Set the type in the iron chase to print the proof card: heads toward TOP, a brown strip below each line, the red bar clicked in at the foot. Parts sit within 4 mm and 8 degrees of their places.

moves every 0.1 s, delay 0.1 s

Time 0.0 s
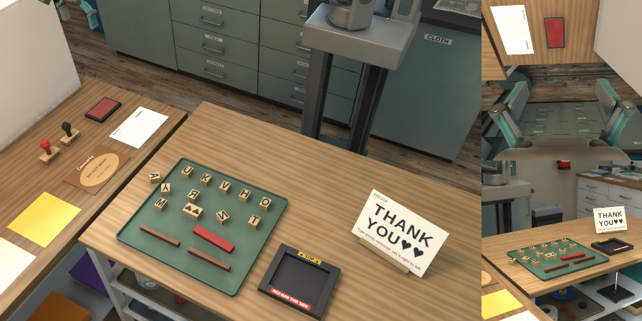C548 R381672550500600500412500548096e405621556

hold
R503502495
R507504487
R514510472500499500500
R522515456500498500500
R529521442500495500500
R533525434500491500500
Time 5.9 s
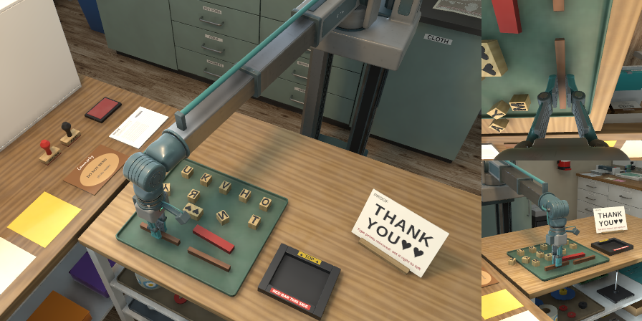C548 R446739410500600500452500412011e461682430

R562478479
R573484476501500501500
R579491474
R580495473501500501500
R581497473
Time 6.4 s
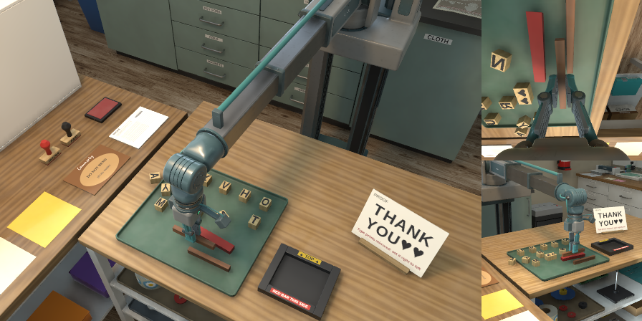C548 R473732401499600501452500412011e483674423

R581498473500500501500
R581500474500500501500
R581501473501500502500
R580504473
R579506474
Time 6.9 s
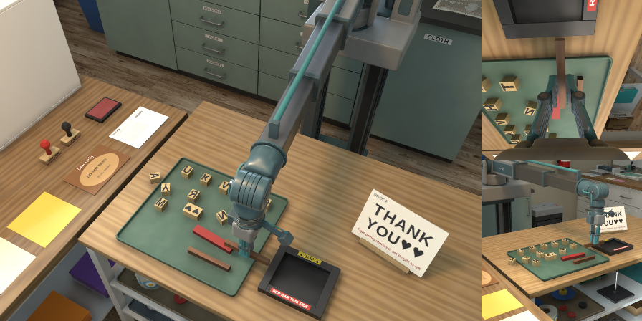C548 R506731389497600502452500412011e514674412

R572508476500500501500
R563509480
R546510485
R531510490
R516507494
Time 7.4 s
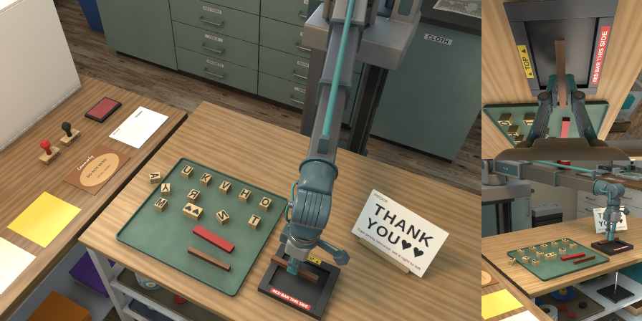C548 R532735380495600502452500412011e540676403

R507504497
hold
hold
hold
R500500502501500500500
R501500503
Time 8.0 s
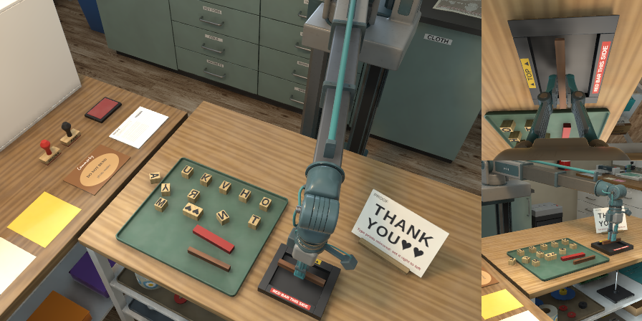C548 R535736379496600502452500412011e544678402

R501502503
R501504502
R500506501
R500505500
R501504499
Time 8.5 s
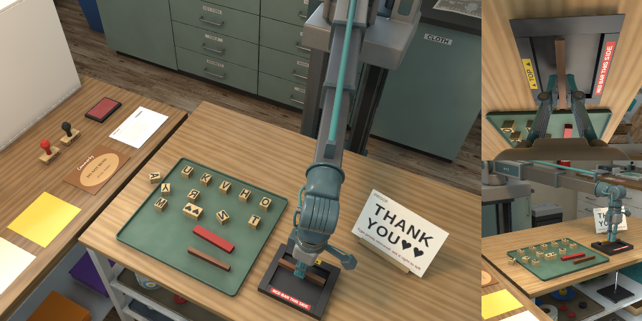C548 R535738380495600503452500412011e544679402

R502502499
R502502499
R502501499
R501501500499500499500
R500501500498500498500
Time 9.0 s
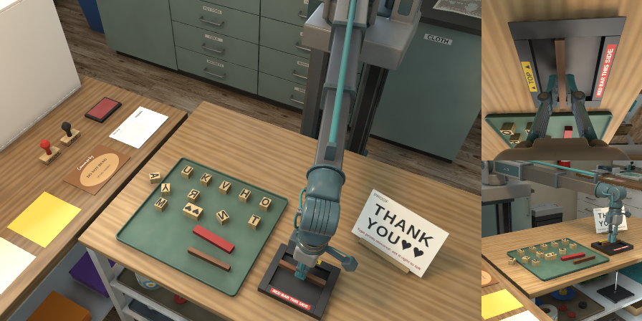C548 R536739379495600503452500412011e545680402

R500502500498500496500
R499504500498500496500
R499506500
R499507500
R499507501
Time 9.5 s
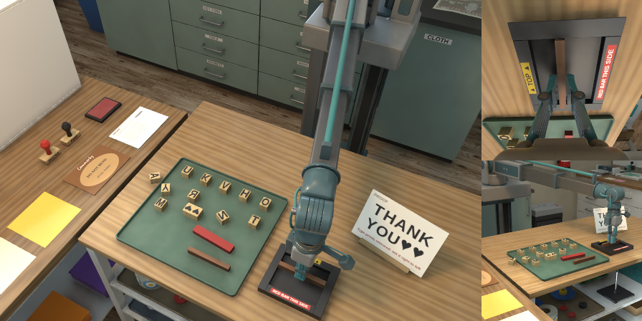C548 R536740379500600500452500412011e542681403

R499506501
hold
R500502500
hold
hold
R500500500500500500510
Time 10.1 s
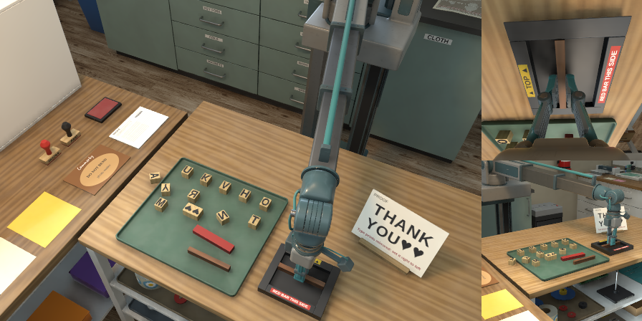C548 R535742380500600500452500412011e542683404

R500500500500500500507
hold
hold
R500496500
R500488500
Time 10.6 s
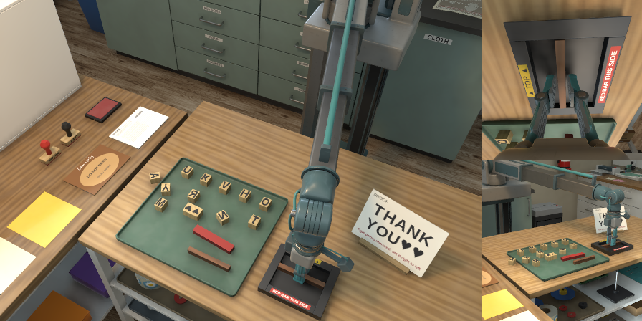C548 R535742380500600500452500412018e542683404

R490480502
R474474505
R455475510500500500503
R439480513
R430487515500500500505
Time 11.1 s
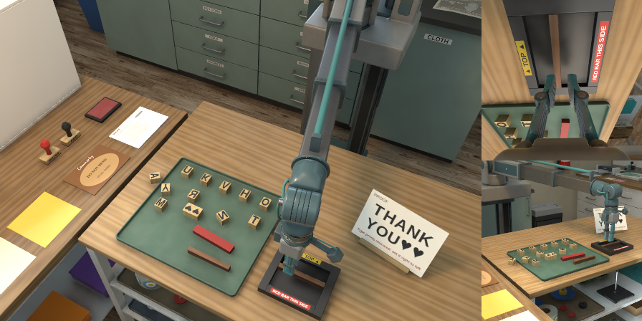C548 R526733382500600500452500412018e536676405

R425493515
R424498515
R424501516500500500500
R429504515
R438507513
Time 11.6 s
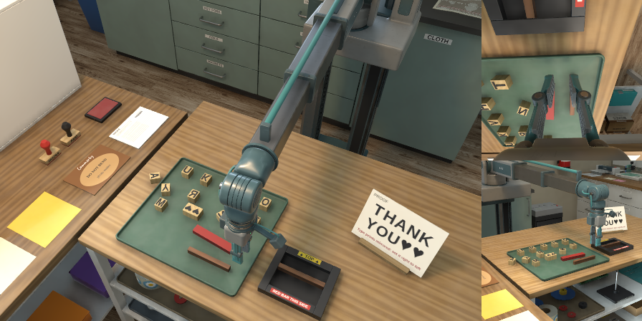C548 R496731389500600500452500412023e509674410

R451509510500500500503
R466510507
R479508505
hold
R497502501
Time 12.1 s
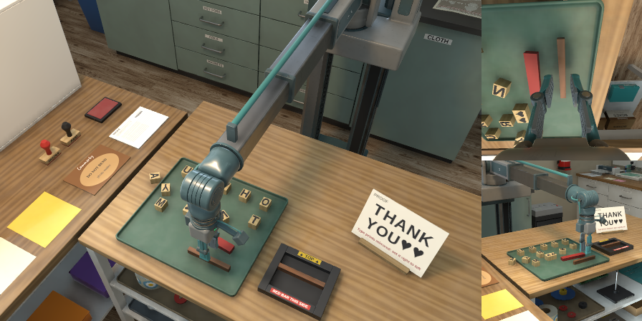C548 R479735392500600500452500412026e491677414

hold
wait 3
R500508500
R500516500
R500521500
R500519500500500500480
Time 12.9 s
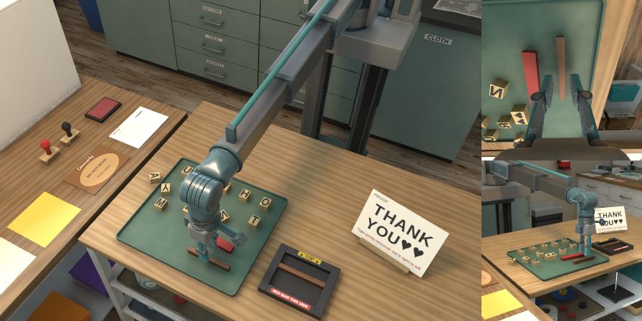C548 R479737393500600500452500412026e491679414

R500513500
hold
hold
hold
hold
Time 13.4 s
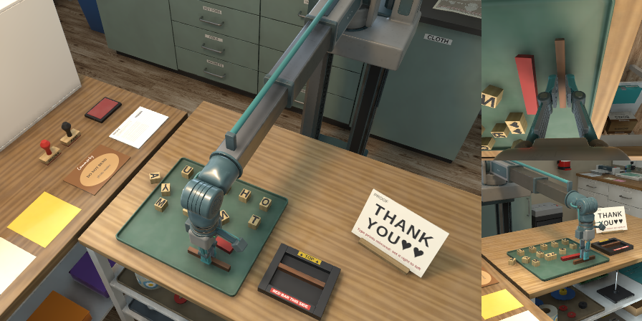C548 R479742393500600500452500412011e491683414

R500500500
R500493500
R503485499
R515476494
R531472487500500501500
R548475479
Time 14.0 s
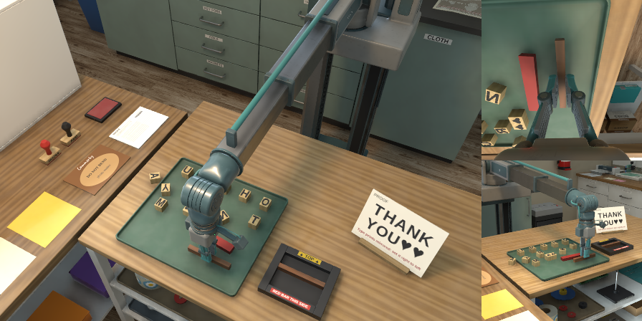C548 R480738392500600500452500412011e492680414

R561481474501500502500
R567490472
R570496470501500502500
R570500470501500502500
R569503471
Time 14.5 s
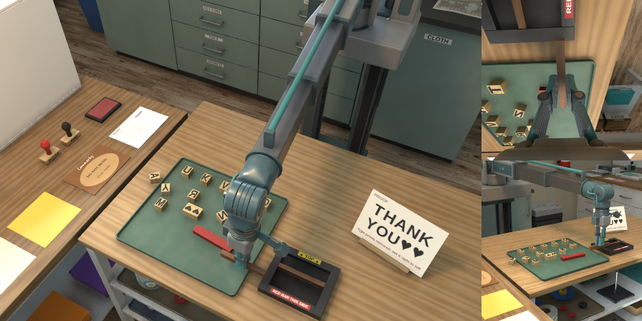C548 R503731382498600501452500412011e514673404

R562507474501500501500
R552510478
R536512484
R523512490
R512508495500499500500
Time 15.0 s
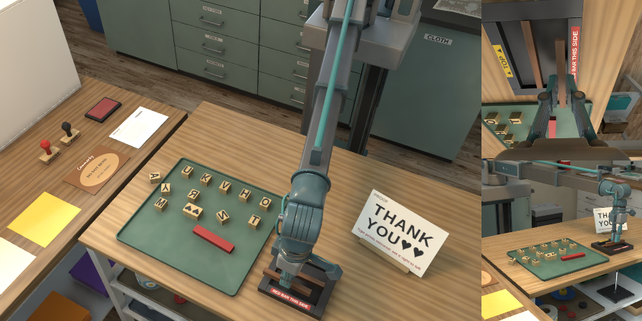C548 R527734371496600502452500412011e536676394

hold
hold
R500500500
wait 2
R500503500
R500505500499501499500
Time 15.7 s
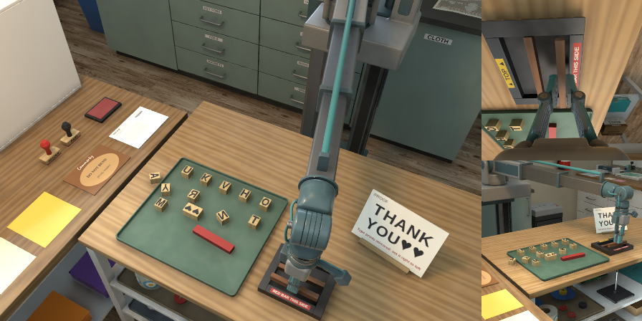C548 R530736370496600502453500412011e539678392

R500507500
R500506500
R501504499500500500500
hold
R502501499
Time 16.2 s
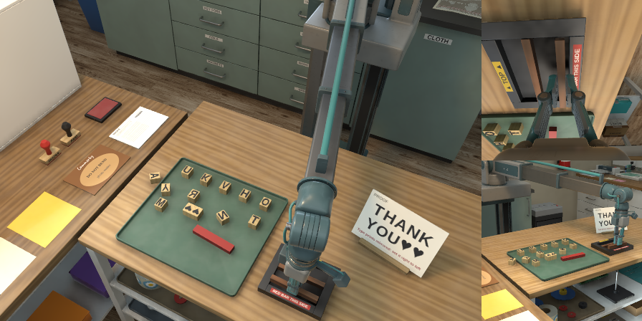C548 R530738369497600502452500412011e539680393

R502501499500500499500
R501501500499500498500
R500502500499500497500
R500503500498500497500
R500503500498500497500
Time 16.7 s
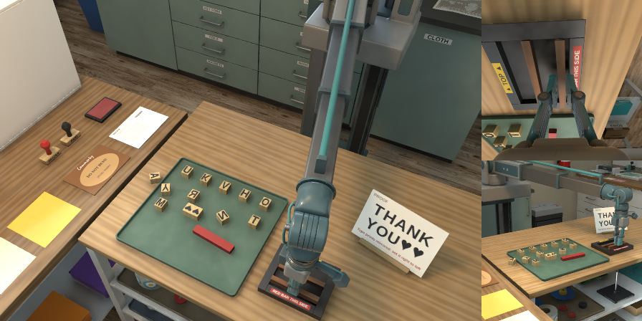C548 R530739369499600501452500412011e538680393

R500505500
R500505500
R500506500
hold
R500503500
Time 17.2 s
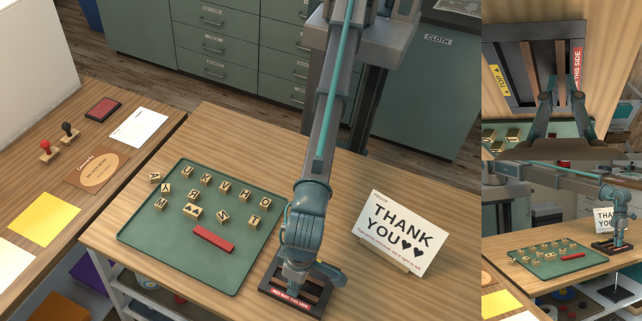C548 R530740369501600499452500412011e537682394

hold
hold
hold
R500500500500500499510
R500500500500500499507
hold
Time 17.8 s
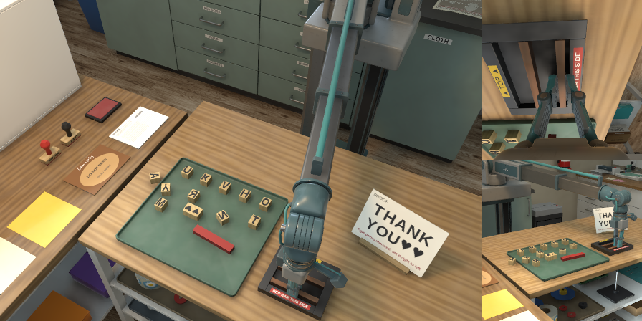C548 R530741369501600499452500412015e537682394

hold
R500499501
R499491502
R496483507500500501505
R488476524
R479475544500500501511
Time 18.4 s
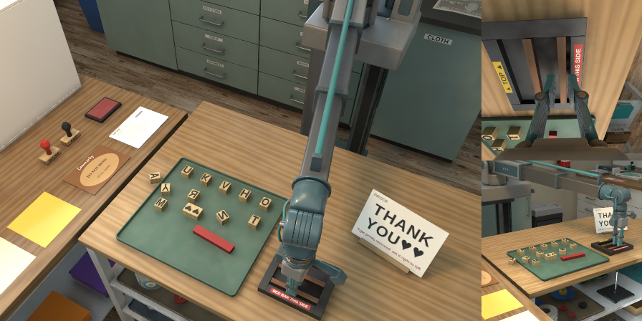C548 R530738371501600499452500412018e536680394

R470480562
R465487572500500500508
R463495576
R463500576501500500506
R466504571
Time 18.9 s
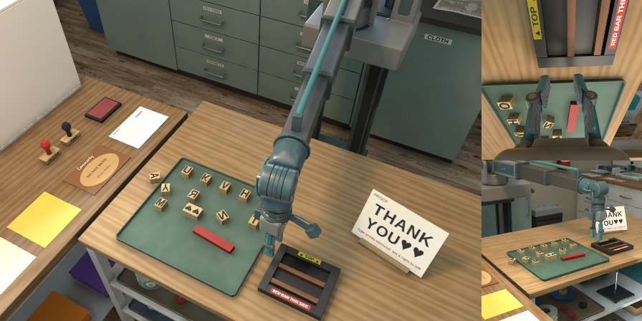C548 R517731397501600499452499412038e527674418

R471507562501499501500
R478509546
R486510531
R492508516
hold
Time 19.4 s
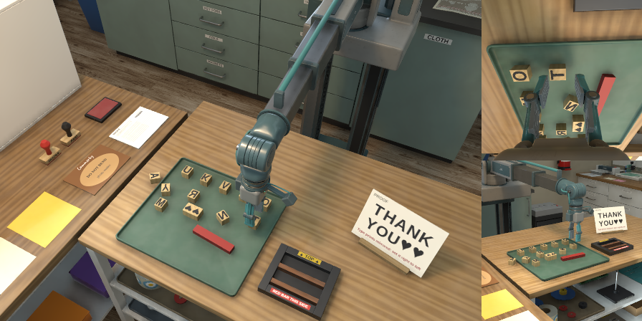C548 R508734418500600500453500412041e519676440

hold
hold
hold
R501506501500501500500
R502512502
R502517502
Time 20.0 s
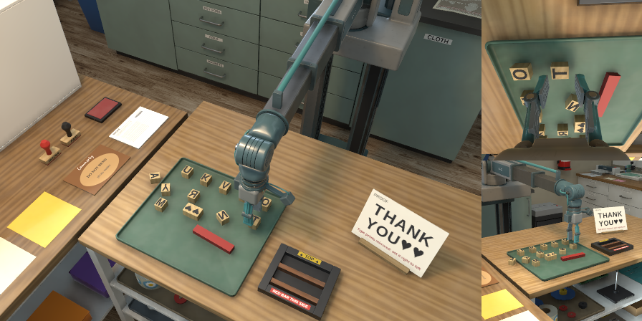C548 R507736419500600500453500412040e518677442

R502516501500500500482
R501511500
hold
R500502500
hold
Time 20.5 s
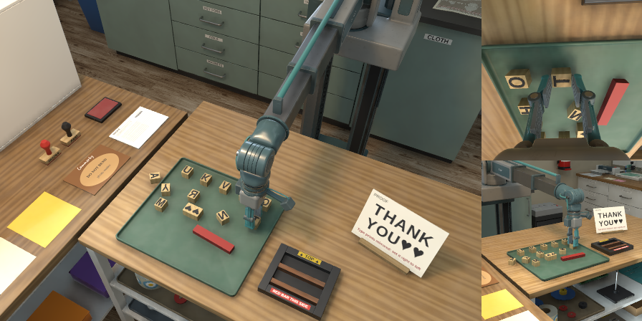C548 R508741420500600500452500412030e519682442

hold
R500499500
R500492500500500500492
R502484498
R512475489
R524472477
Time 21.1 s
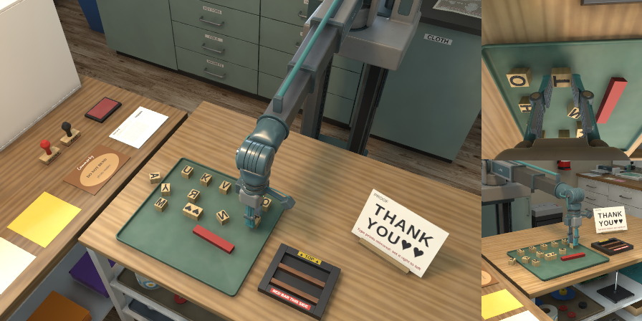C548 R508739420500600500452500412029e519680442

R538476463
R548482453
R553490449
R555495446
R555500447
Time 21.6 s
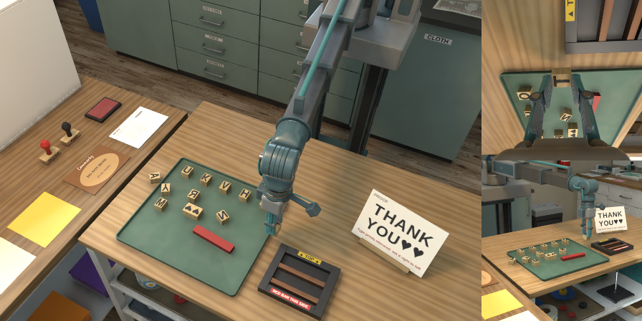C548 R522730405500600500452500412029e531672428

R554503448
R549507453
R541509460
R529511472
R519511482
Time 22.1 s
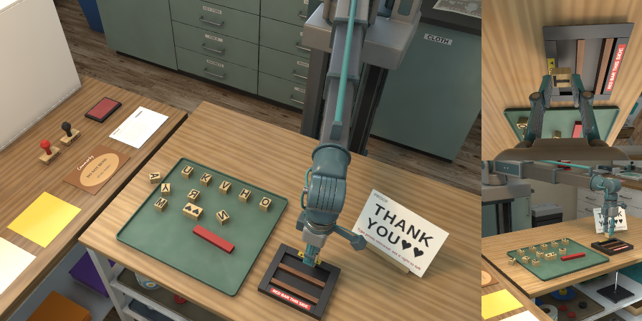C548 R543731384500600500452500412029e549674408

R509509491
hold
hold
hold
hold
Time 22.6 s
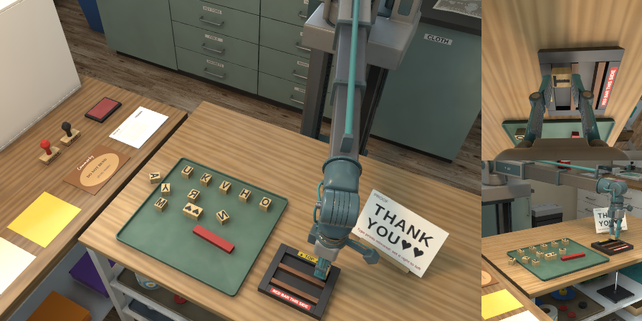C548 R548734380500600500452500412029e553676404

R501502500
R501505500
R501508500
R501509500
R501509500
R501509499
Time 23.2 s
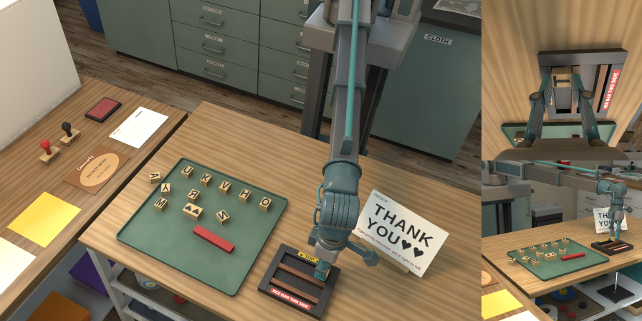C548 R548737380500600500452500412029e553678404

R502508499
R502507499
R501506499
hold
R500503500
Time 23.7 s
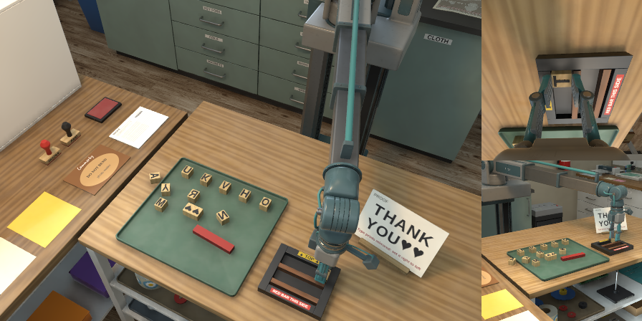C548 R548740379500600500452500412029e554681404

hold
hold
hold
R501500500500500500510
R501500500500500500505
hold
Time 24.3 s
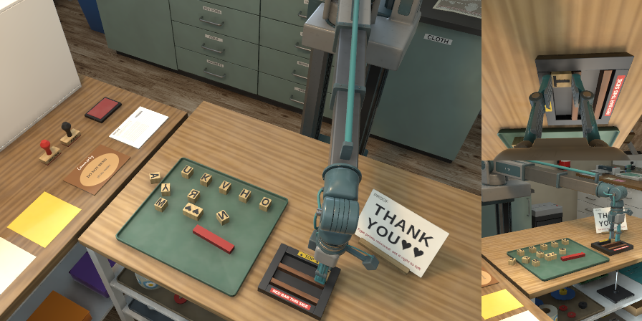C548 R549740379500600500452500412030e554682404

hold
hold
hold
R499499500
R498492502
R495484506
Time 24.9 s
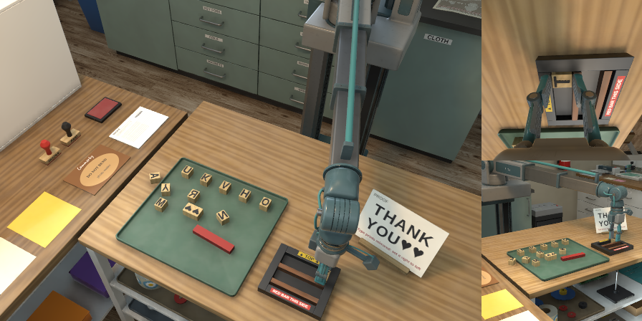C548 R549740379500600500452500412034e554682404

R485479520
R473478535500500500503
R461482550
R454487559500500500504
R451492564
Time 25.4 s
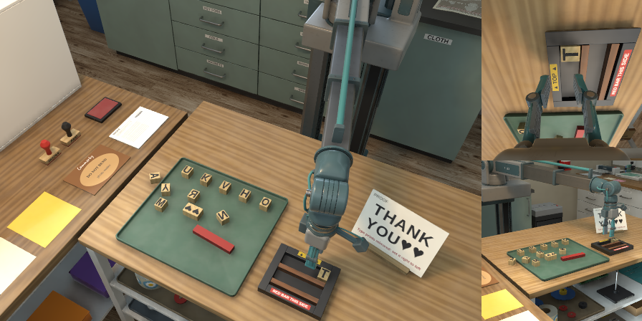C548 R542733389500600500452500412037e548675413

R450496566
R450498566
R450500566500500500503
R450502565
R451504564
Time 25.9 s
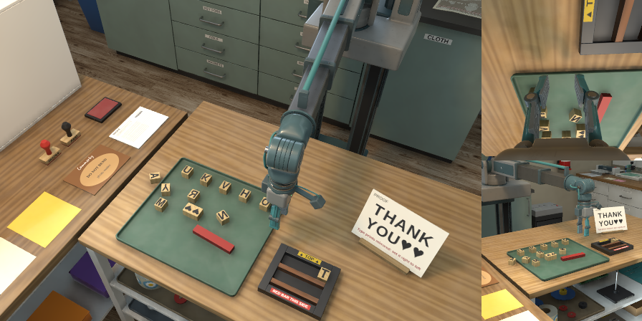C548 R521731416500600500452500412041e531673439

R456506558
R462508550
R472509537
R480509525
R489506513
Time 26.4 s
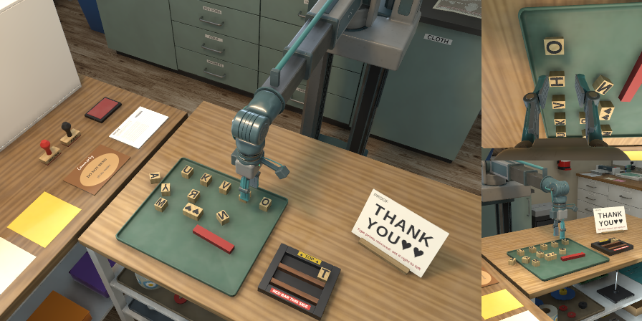C548 R504733439500600499452500412041e517675461

hold
R499501501
hold
hold
R500507500
R501513500
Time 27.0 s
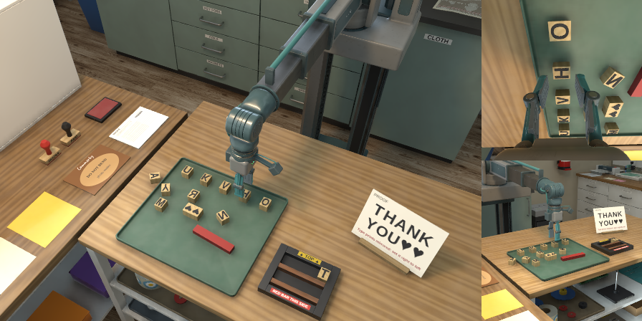C548 R502735443500600500452500412041e515677464

R501517500
R501516500500500500481
R500511500
hold
hold
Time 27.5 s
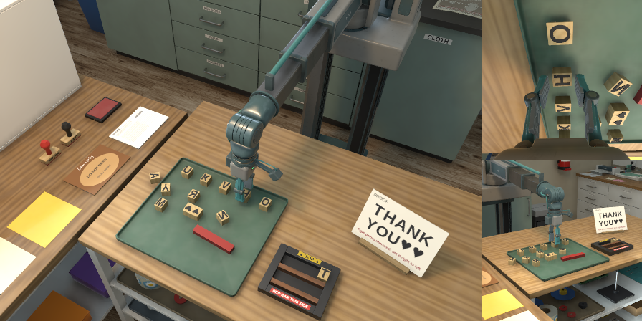C548 R502741443500600500452500412036e515682464

hold
hold
R500499500500500500492
R500492500
R502484497
R510476485
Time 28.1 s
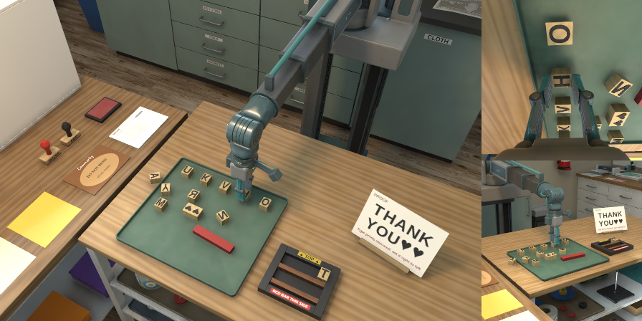C548 R502740442500600500452500412029e515681464

R521473470
R532476454
R540481444
R544487438
R546492436
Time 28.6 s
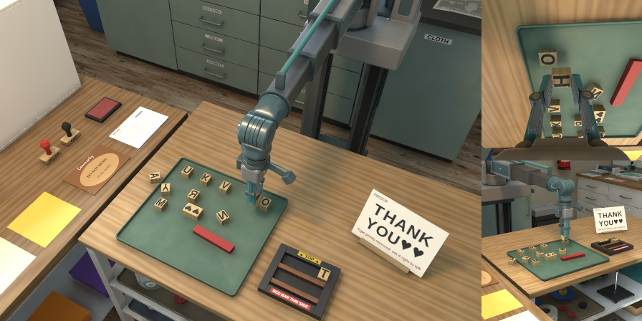C548 R510731430500600500452500412029e522673452

R546495435
R546498435
R546501435
R545503437
R540506443
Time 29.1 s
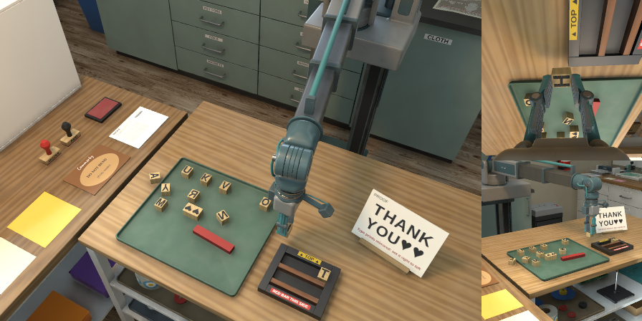C548 R529729403500600500452500412029e537671426

R534508452
R525510465
R516510477
R509507488
hold
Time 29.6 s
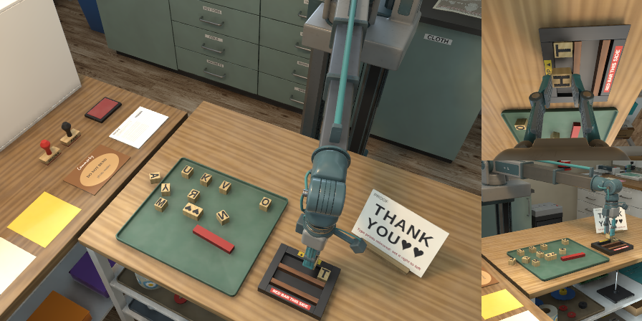C548 R542732384500600500452500412029e548674408

hold
hold
R500503500
R500506500
R500509500
R500510500
